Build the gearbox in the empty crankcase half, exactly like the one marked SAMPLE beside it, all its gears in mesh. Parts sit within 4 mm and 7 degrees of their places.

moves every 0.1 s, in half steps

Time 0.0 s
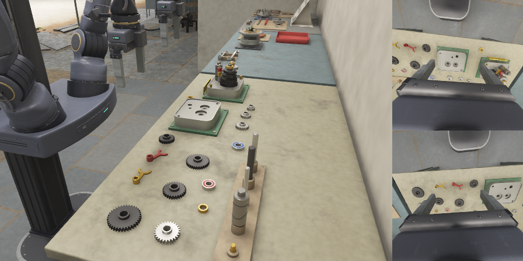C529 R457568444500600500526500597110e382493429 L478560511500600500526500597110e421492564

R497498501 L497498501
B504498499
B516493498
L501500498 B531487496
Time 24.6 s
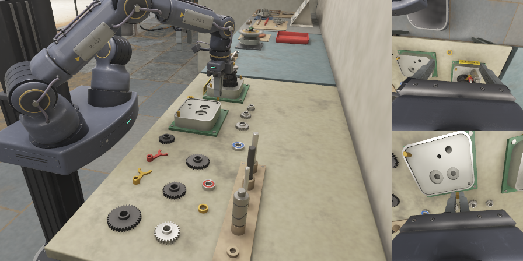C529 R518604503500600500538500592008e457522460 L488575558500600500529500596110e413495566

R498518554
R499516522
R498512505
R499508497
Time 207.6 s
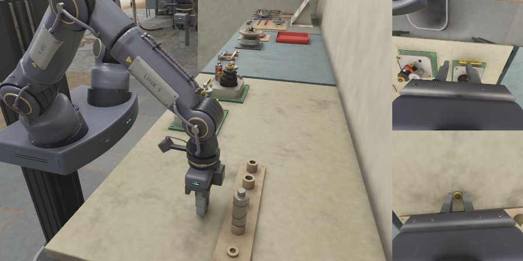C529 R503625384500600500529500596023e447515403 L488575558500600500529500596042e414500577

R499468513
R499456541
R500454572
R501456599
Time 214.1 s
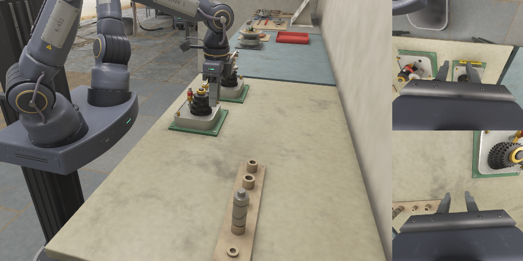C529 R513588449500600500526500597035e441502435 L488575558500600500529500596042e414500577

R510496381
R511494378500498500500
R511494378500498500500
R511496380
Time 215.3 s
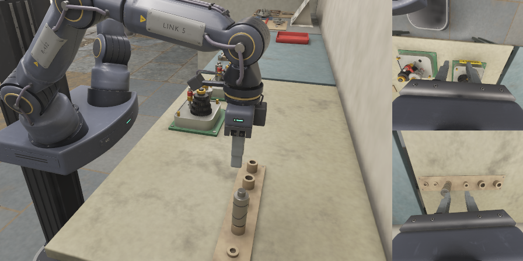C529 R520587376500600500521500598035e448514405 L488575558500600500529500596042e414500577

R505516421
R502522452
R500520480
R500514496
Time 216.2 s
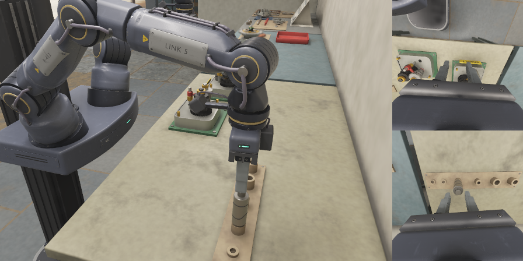C529 R521592367500600500521500598035e451521400 L488575558500600500529500596042e414500577

hold
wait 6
R499512502500498500500
R501524503
R501532503
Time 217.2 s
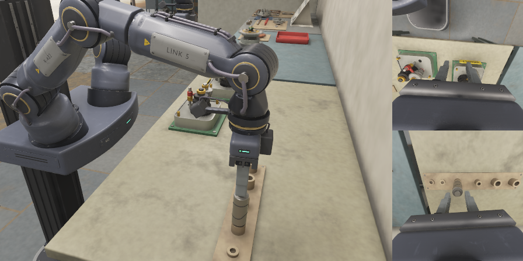C529 R522596367500600500520500598035e451522400 L488575558500600500529500596042e414500577

R500530500
R497518501
R497506501
hold
hold
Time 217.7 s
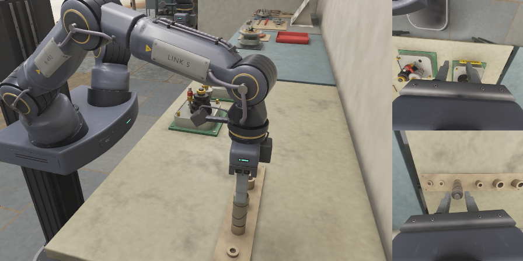C529 R522599367500600500520500598035e452523399 L488575558500600500529500596042e414500577

R498498499500500500465
hold
hold
hold
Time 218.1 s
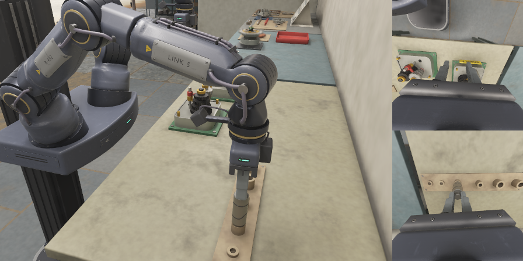C529 R522599367500600500520500598015e452523399 L488575558500600500529500596042e414500577

hold
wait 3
R497482501
R497462501
R499430502
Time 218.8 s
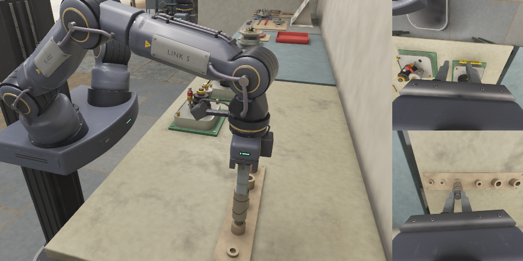C529 R522595367500600500520500598015e452522400 L488575558500600500529500596042e414500577

R495410511
R489414543500502500500
R482436579500504500500
R478460606500508500500
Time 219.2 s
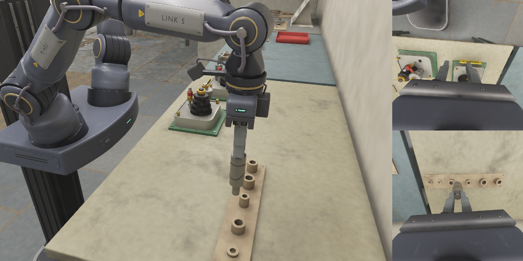C529 R520581375500600500522500598015e447515404 L488575558500600500529500596042e414500577

R476472616500510500500
R474482616500510500500
R476482616502510501500
R475482618502512501500
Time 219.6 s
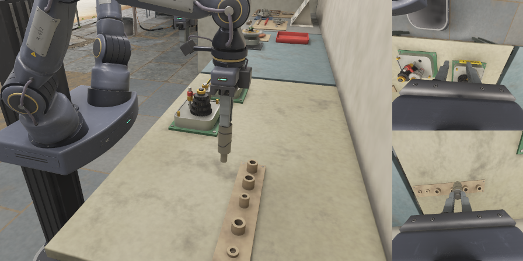C529 R515576398500600500529500596015e440504414 L488575558500600500529500596042e414500577

R475482618502512501500
R475484614500510500500
R475484614500510500500
R474482616500510500500
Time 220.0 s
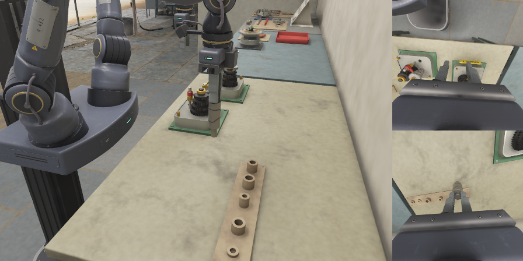C529 R511574422500600500536501593015e434499422 L488575558500600500529500596042e414500577

R473482617500512500500
R473482617502512501500
R475484614502510501500
R476484616500510500500
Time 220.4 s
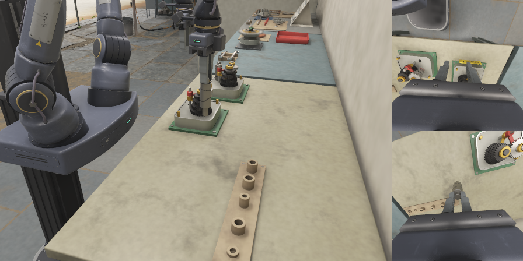C529 R505570449500600500544500590015e431496431 L488575558500600500529500596042e414500577

R474484616500510500500e491496553
R473482617501512498500
R474482616503512499500
R476482612502510501500
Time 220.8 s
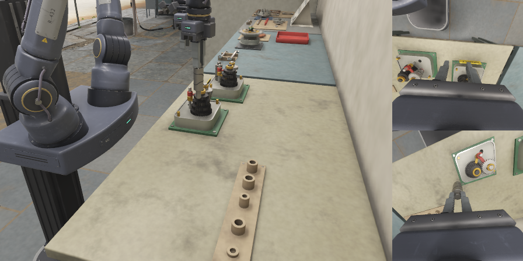C529 R501567473500600500551500586015e429495442 L488575558500600500529500596042e414500577

R476482612500510500500
R473484617500510500500
R474488616500512500500
R477512604500512500500
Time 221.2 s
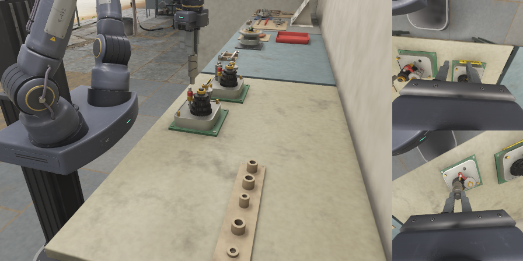C529 R496565497499600499558501581015e430498454 L488575558500600500529500596042e414500577

R480540588501510498500
R485572557503508499500
R489588528502508501500
R494580508
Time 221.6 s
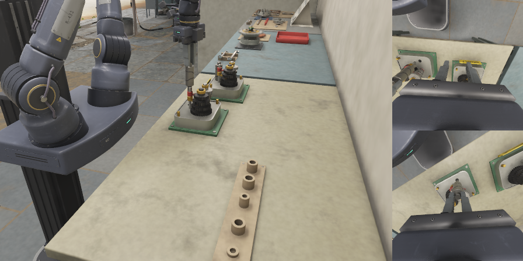C529 R494580508499600500563500578015e432501462 L488575558500600500529500596042e414500577

R497556501
R498528499
R496516498
R496508498
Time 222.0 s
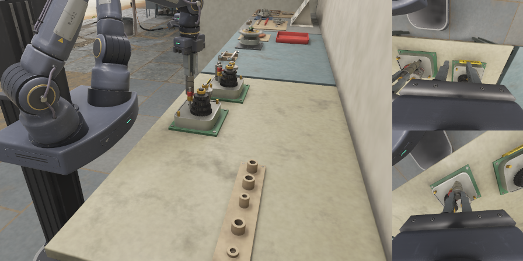C529 R494587508500600500563500578015e434503464 L488575558500600500529500596042e414500577

hold
R499498497
hold
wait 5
R497498497
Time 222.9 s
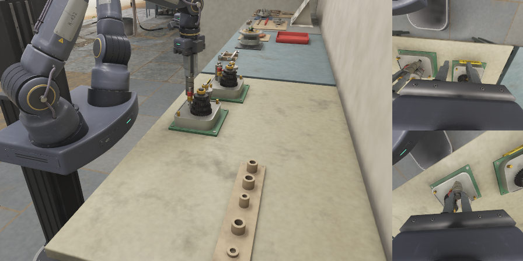C529 R494587508499600500563500578015e434503464 L488575558500600500529500596042e414500577

hold
hold
R496496498
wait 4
R499502497500504500500
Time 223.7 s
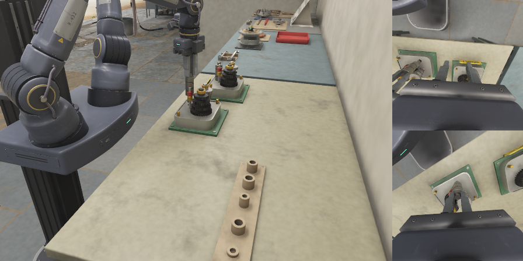C529 R494587508499600500563500578015e434503464 L488575558500600500529500596042e414500577

R500510496500510500500
R500516496
R499516497501504498500
hold
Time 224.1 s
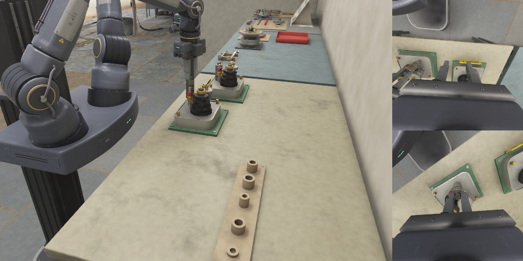C529 R494590507499600500566500575015e435504464 L488575558500600500529500596042e414500577

hold
hold
R498510499
R498524499
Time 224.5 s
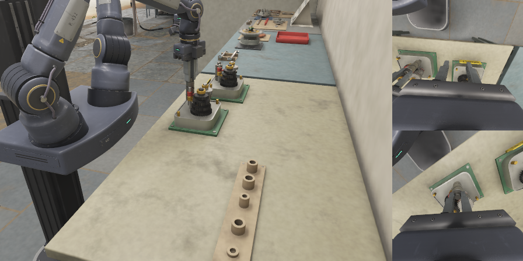C529 R494592507500600500567500574015e435504465 L488575558500600500529500596042e414500577

R496530498
R496526498
R496514498
hold
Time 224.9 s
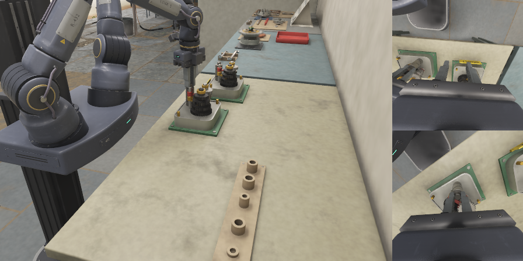C529 R494597507500600500567500574015e436505466 L488575558500600500529500596042e414500577

hold
R498500499500500500512
hold
hold
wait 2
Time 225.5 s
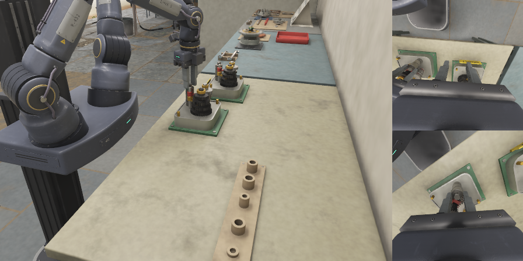C529 R494597507500600500567500575027e436505466 L488575558500600500529500596042e414500577

hold
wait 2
R496496498
R495486496
R493472492
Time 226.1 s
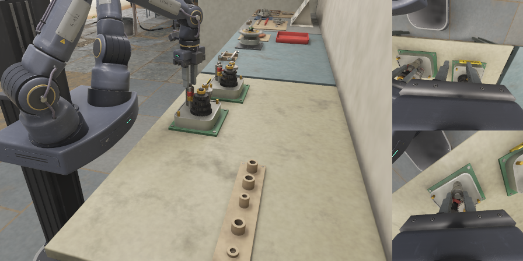C529 R494596507500600500567500574027e436505465 L488575558500600500529500596042e414500577

R477456479
R460446462
R441438445 L496498498
R434440437
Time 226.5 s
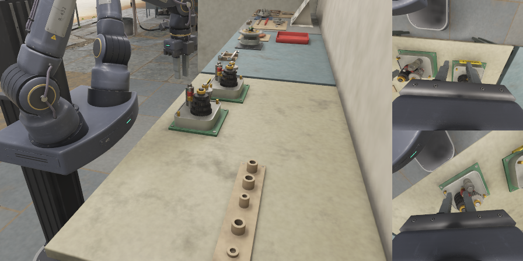C529 R485585499500600500567500574027e428498458 L488575558500600500529500596042e414500577

R430442436
R430444436
R433448439
R440452444
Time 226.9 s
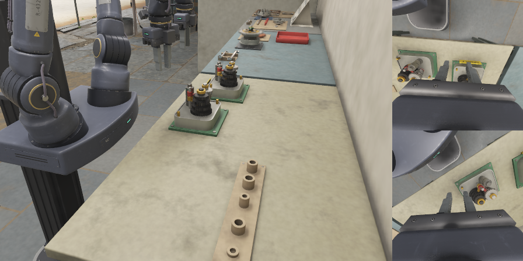C529 R472574486500600501567499575027e413490443 L488575558500600500529500596042e414500577

R455466460
R471476472
R485488484
hold
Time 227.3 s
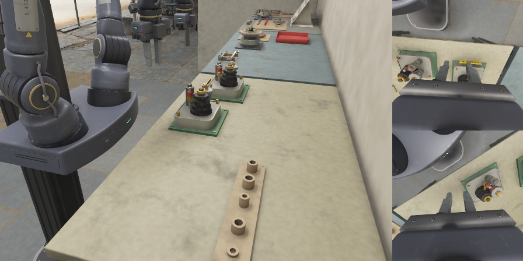C529 R467570481500600500567500574027e407488436 L488575558500600500529500596042e414500577

hold
hold
hold
hold
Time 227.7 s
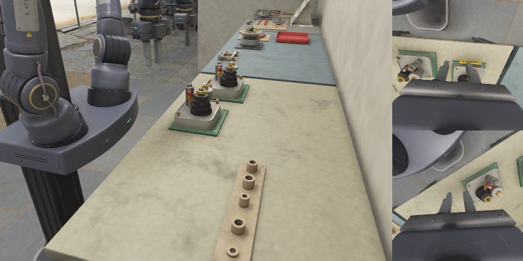C529 R467570481500600500567500574027e407488436 L488575558500600500529500596042e414500577

R498500499
hold
hold
hold
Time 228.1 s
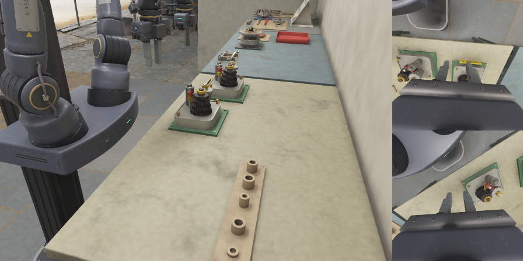C529 R467570481500600500567500574027e407488436 L488575558500600500529500596042e414500577

done
